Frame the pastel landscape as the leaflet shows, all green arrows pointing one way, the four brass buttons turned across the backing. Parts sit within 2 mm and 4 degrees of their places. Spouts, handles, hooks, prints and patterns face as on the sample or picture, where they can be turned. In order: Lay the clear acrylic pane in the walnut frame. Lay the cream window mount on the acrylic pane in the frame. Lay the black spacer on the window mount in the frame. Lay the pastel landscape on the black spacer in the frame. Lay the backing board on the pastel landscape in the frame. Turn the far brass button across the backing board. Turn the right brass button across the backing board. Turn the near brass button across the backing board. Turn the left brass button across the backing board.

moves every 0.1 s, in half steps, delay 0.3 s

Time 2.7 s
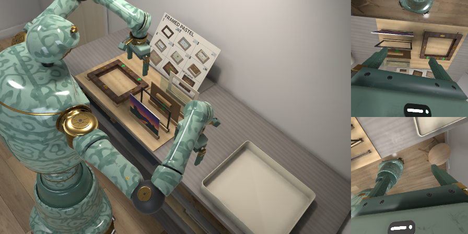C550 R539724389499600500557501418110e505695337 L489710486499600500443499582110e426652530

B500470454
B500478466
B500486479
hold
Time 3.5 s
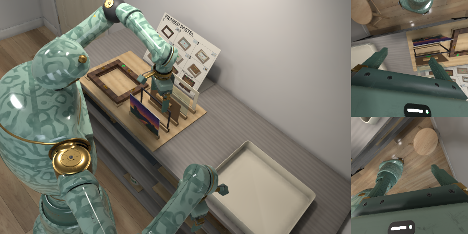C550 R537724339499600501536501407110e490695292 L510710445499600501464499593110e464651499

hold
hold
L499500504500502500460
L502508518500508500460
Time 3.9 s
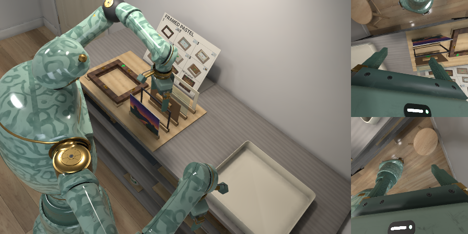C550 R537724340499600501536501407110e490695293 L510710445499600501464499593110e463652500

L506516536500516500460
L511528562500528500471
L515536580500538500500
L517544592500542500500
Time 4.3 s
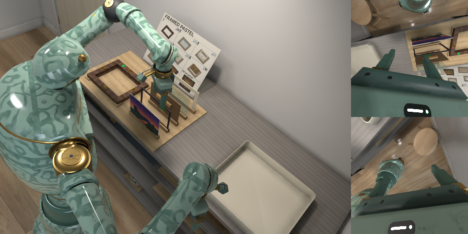C550 R537724340500600501536501407110e490695293 L511711447499600501468499595070e463652501

L517546596501544498500
L517544596501546498500
L517544596503546499500
L517546596502544501500
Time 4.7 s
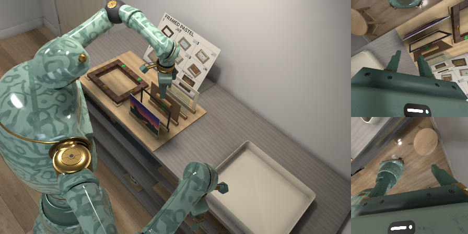C550 R537724340499600501536501407110e490695293 L514720464499600500494500600044e463662513

L520546595500544500500
L518544594501546498500
L517544596501546498500
L516544594501544498500
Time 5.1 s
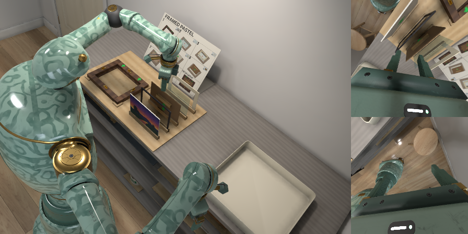C550 R537724340500600501536501407110e490695293 L518729484499600500527500596044e459674525

L516542587501542498500
L514534571500534500500
L509526555502526501500
L506516534503518499500
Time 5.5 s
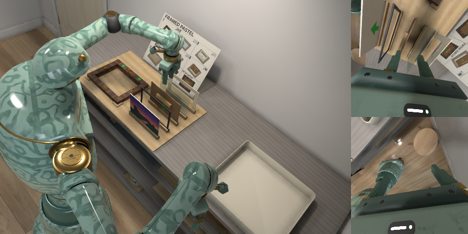C550 R537724340500600501536501407110e490695293 L522739504500600500556500583044e456686532

L505508521501510498500
L503502510501504498500
hold
L500500500
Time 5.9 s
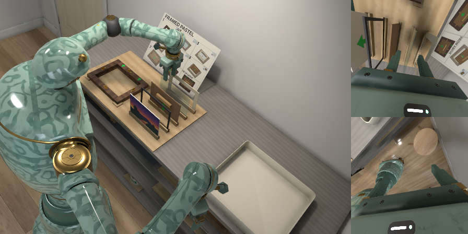C550 R537724340500600501536501407110e490695293 L524744514500600500570500571044e454693534

L500500500500500500500
hold
L498498499
hold
hold
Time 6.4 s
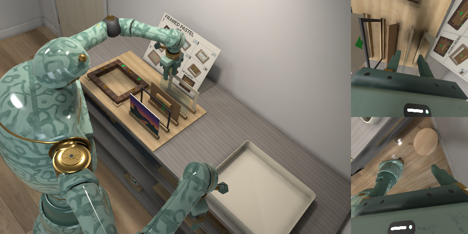C550 R537724340499600501536501407110e490695293 L524744515500600500571500571044e454694534

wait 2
L500514500
L501528498
L501538498500502500500
L501540496
L499538497
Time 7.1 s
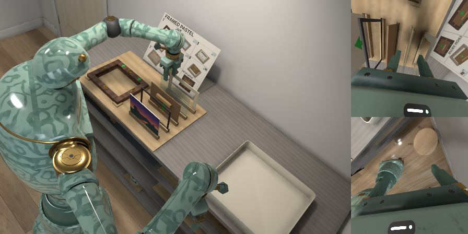C550 R537724340500600501536501407110e490695293 L524746515500600500571500571044e454694534

L499530497500500500500
L498520499
L501512498
hold
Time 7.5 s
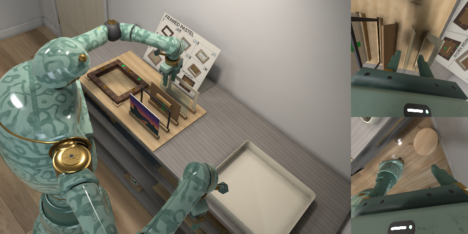C550 R537724340499600501536501407110e490695293 L524754515500600500571500570044e454699534

hold
hold
hold
L497498501502500501460
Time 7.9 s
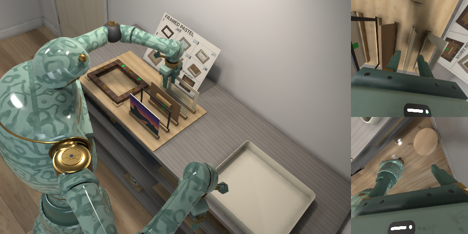C550 R537724340499600501536501407110e490695293 L524757515500600500571500570044e455700534

L498500499502500501460
L500500500500500500460
L500500500500500500486
L500496500
L497480501
L493464506
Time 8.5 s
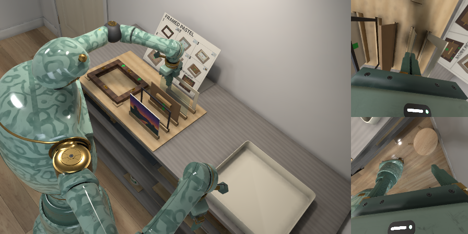C550 R537724340499600501536501407110e490695293 L524757515499600500571500570002e455700534

L474456524498500499500
L451462546
L435472565
L428482573
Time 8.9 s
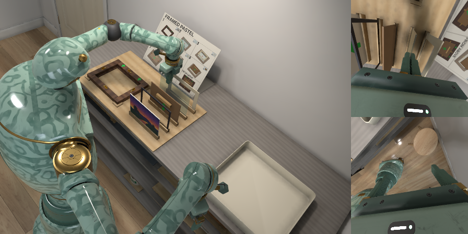C550 R537724340499600501536501407110e490695293 L523752516499600501571500570002e454698534

L425488574
L425488574
L425488574
L423488574
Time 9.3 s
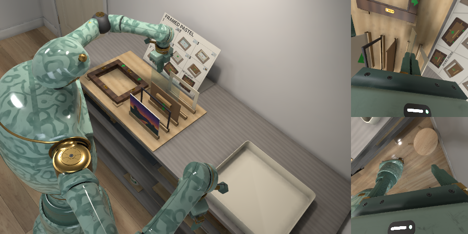C550 R537724340499600501536501407110e490695293 L510747529500600500571500570002e441696542

L421490569499498502500
L417492563496496505500
L408498545491492507500
L400502527485486511500
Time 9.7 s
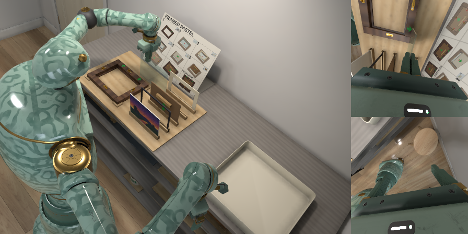C550 R537724340499600501536501407110e490695293 L494745545500600500571500570002e425696549

L394506514482482515500
L393508505479478516500
L395508501479478516500
L402508500479480516500
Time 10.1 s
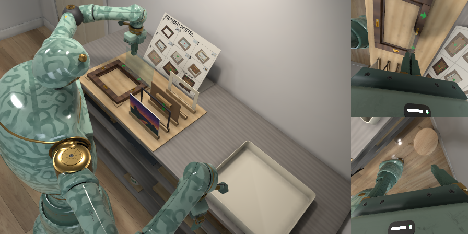C550 R537724340499600501536501407110e490695293 L475744553494599492566510575002e408696551

L419506500482484513500
L439504498486488510500
L460502500491492507500
L475502499495496507500
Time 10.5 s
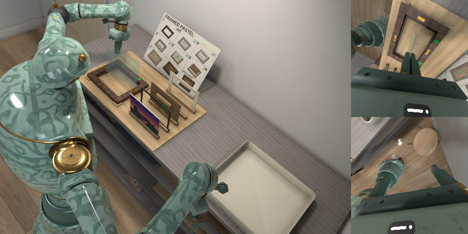C550 R537724340499600501536501407110e490695293 L454746554486596477552527581002e393697550

L488500498497498503500
L496500499
hold
hold
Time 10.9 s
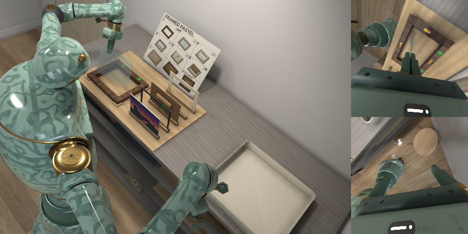C550 R537724340499600501536501407110e490695293 L446747554482594471547534582002e387697548

hold
L500516500
L499532502500498500500
L499538502502498501500
L500534500502500501500
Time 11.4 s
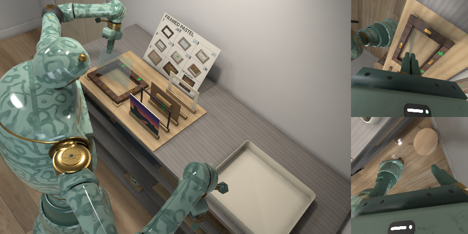C550 R537724340499600501536501407110e490695293 L446747554483594470546535582002e386697548

L500522496500506500500
L496510492500512500500
L496502488500516500500
L495502485500520500500
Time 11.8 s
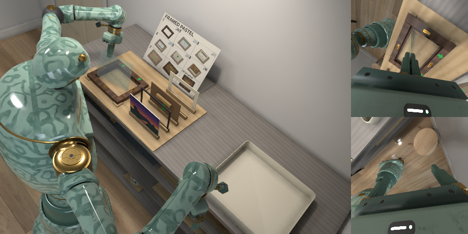C550 R537724340500600500536501407110e490695293 L446754554482594471546534582002e387698548

L497502486500522500500
L497502486500520500500
L497502486498518499500
L496502488498516499500
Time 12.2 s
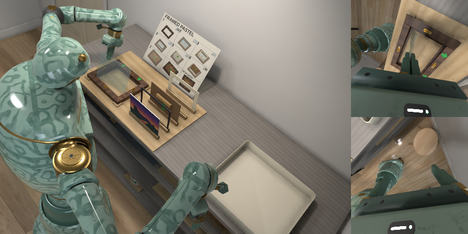C550 R537724340500600501536501407110e490695293 L445756552479594473554535576002e387698548

L495500490500512500500
L495500492500506500500
L495500496
hold
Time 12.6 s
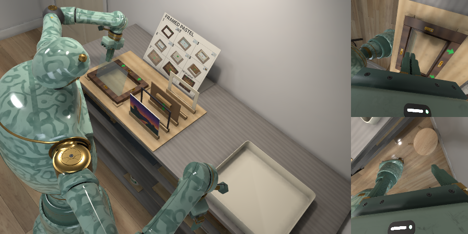C550 R537724340499600500536501407110e490695293 L445757549475594475564535568002e387698549

hold
L498500499500500500540
L498500499500500500540
L498500499500500500531
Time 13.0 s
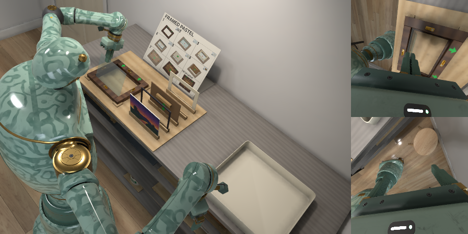C550 R537724340499600501536501407110e490695293 L444757548475594476566535566002e387698548

hold
L502500501
L511508511
L522518521
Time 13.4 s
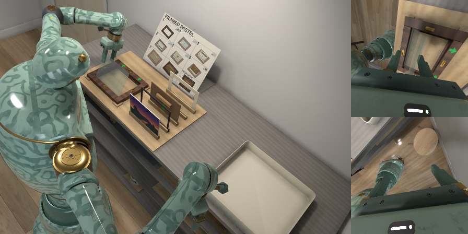C550 R537724340499600501536501407110e490695293 L444757548475594476566535566045e387698548

L532532533
L540542541
L540554541
L537560537e554512505
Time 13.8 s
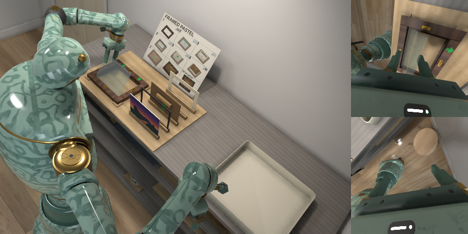C550 R537724340500600501536501407110e490695293 L447759551475594476566535566045e389699549

L529562530
L523556524503502499500
L513546516
L509532510
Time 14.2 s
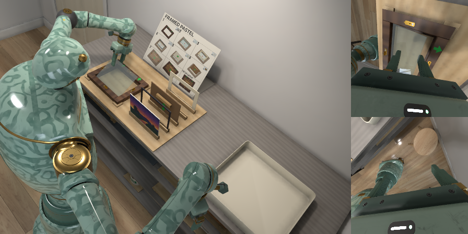C550 R537724340500600500536501407110e490695293 L455771559474593475566536566045e401702551

L508516507
L508506507
L508500507
L504498506
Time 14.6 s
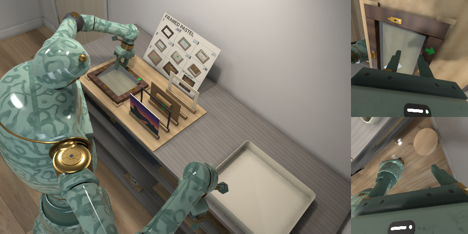C550 R537724340500600501536501407110e490695293 L458780562474594476567535566045e408705551

hold
L499500502
hold
L500500500
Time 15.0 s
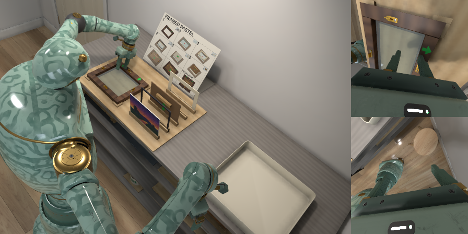C550 R537724340499600501536501407110e490695293 L459780563474594476567535566045e410705550

L500496500
L503480499
L508462496501500498500
L525444490504498495500
L547434483507500492500
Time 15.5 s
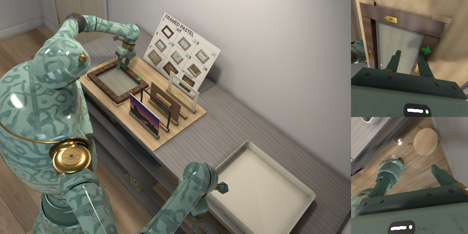C550 R537724340499600501536501407110e490695293 L459780563474594476567535566045e410705550

L567434476511500489500
L579438472514500486500
L582440469514500486500
L584440470514500486500
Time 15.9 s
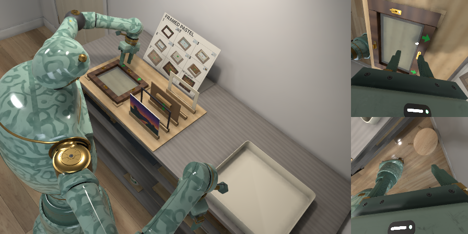C550 R537724340500600500536501407110e490695293 L467768561479596480568529567045e410702551

L584442470514500486500
L585446468514500486500
L587452462511500487500
L588460458509500488500
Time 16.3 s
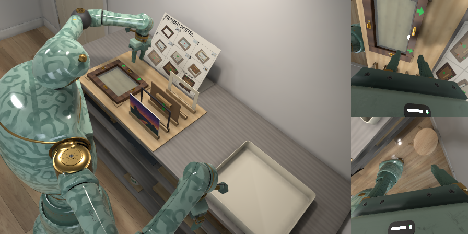C550 R537724340500600500536501407110e490695293 L484756555489599490570515570045e417699550

L590470455507500492500e574480474
L589482450507500494500e580482468
L589490446
L587500445
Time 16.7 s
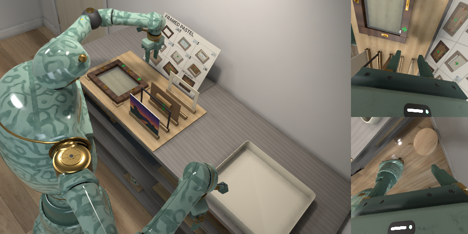C550 R537724340500600500536501407110e490695293 L503746547497600498571503570045e430695547

L585502444
L579504448
L564502456
L547502466
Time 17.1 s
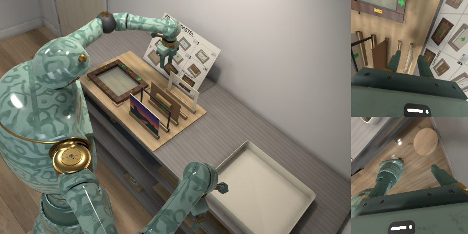C550 R537724340500600500536501407110e490695293 L521745536499600500571501570045e447692539

L531502480
L519500488
L508500495
hold
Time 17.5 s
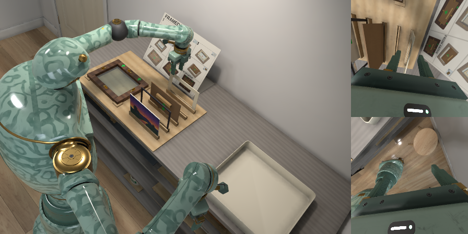C550 R537724340500600500536501407110e490695293 L534746527499600500571501570045e461693528

L500500500
L500498500
hold
hold
hold
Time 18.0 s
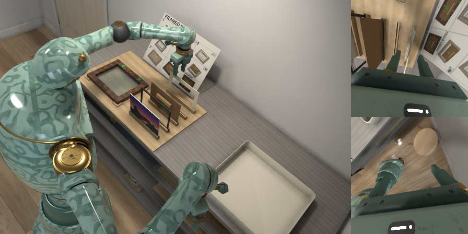C550 R537724340500600501536501407110e490695293 L536746526499600500571500570045e464693525

hold
L497498501
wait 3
L498518499
L498536499
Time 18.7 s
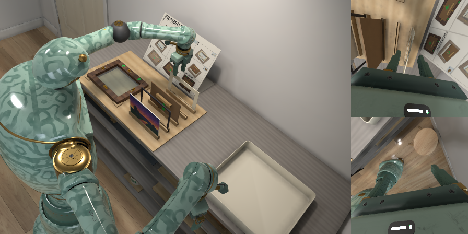C550 R537724340499600501536501407110e490695293 L536746526499600500571500570045e464693525

L500546500
L500542500
L498532499
L498518499
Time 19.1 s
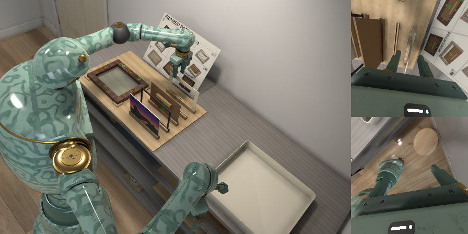C550 R537724340499600501536501407110e490695293 L536750526499600500571501570045e464695526

L500508500
L500502500
hold
hold
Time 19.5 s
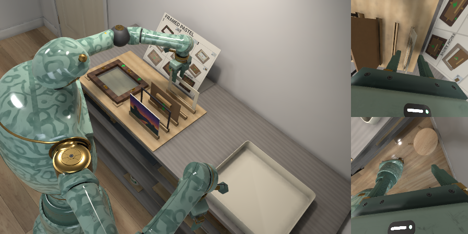C550 R537724340499600501536501407110e490695293 L536756526499600500571500570045e464699526

L498498499500500500460
L498498499500500500460
L500500500500500500470
hold
L497490501
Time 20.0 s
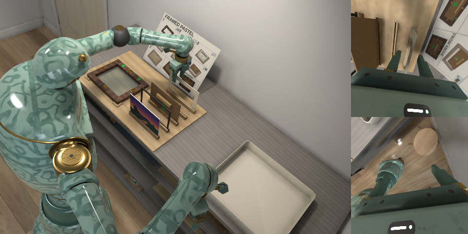C550 R537724340499600501536501407110e490695293 L536757526499600500571500570030e464699526

L497472501
L484458513
L463458535
L442468557
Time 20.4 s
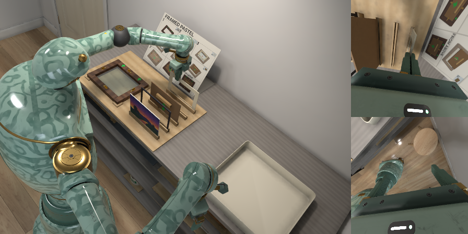C550 R537724340499600501536501407110e490695293 L536756526499600500571501570001e464699526

L429480570e435486555
L425486574e427488552
L425488574
L425488574
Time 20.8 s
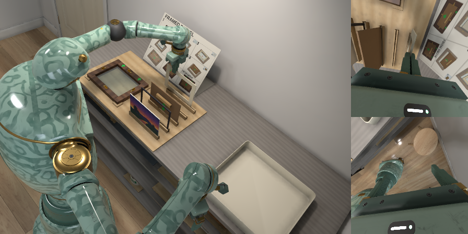C550 R537724340499600501536501407110e490695293 L529748533499600501571500570001e457695532

L425486574
L422488571
L417490563497498503500
L410494545494494504500
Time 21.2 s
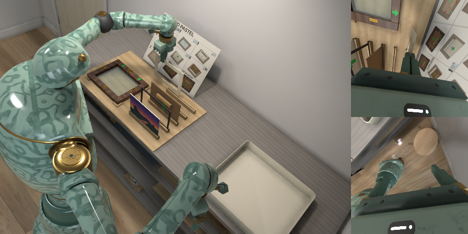C550 R537724340499600501536501407110e490695293 L514746548499600500571500570001e442694542

L401498520490490509500
L394504499485486511500
L392506485482484513500
L393506479482484513500
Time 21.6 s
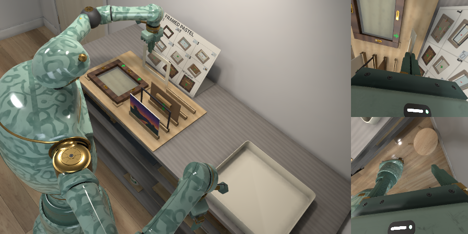C550 R537724340499600501536501407110e490695293 L496744561498600498570503572001e427694548

L393506477482484515500
L396506476482484515500
L398506477484484513500
L412506480485486511500
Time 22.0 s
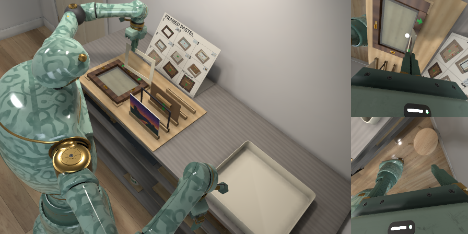C550 R537724340499600501536501407110e490695293 L474745560491599488561515578001e409695551

L430504482488490510500
L451504488491492507500
L469502493493494506500
L482500496
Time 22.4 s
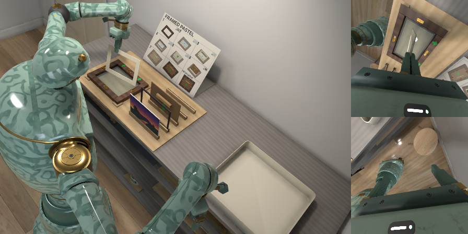C550 R537724340499600501536501407110e490695293 L454746555485596476551529581001e392696550

L492500499
L496500499
hold
hold
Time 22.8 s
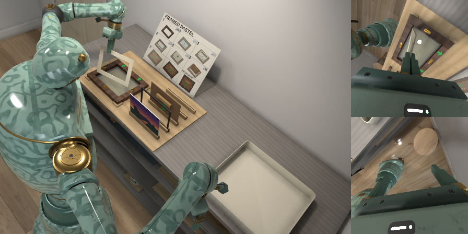C550 R537724340499600501536501407110e490695293 L446746554482594470546535582001e387697548

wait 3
L503498499
hold
hold
L498500499
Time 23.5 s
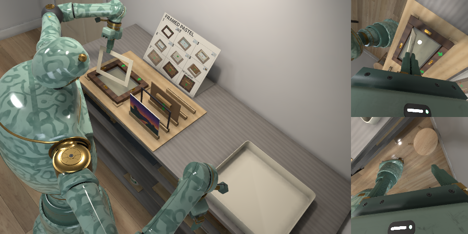C550 R537724340500600501536501407110e490695293 L446746554482594470546535582001e386697548

hold
L500502500
L500514500
L500528500
L497536501
L497536501
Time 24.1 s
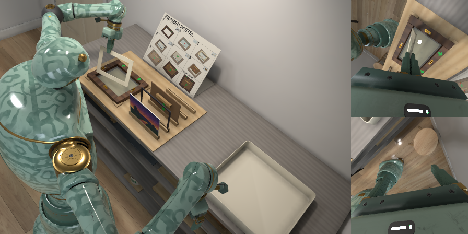C550 R537724340500600501536501407110e490695293 L446746554482594470546535582001e387697548

L498526499502502501500
L500514496502506501500
L499504491500510500500
L497500490498516499500
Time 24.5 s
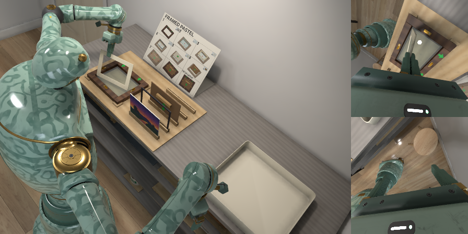C550 R537724340500600501536501407110e490695293 L446753554482594470546535582001e387698548

L495500490500518500500
L496500488500518500500
L497500486500518500500
L497500486500518500500
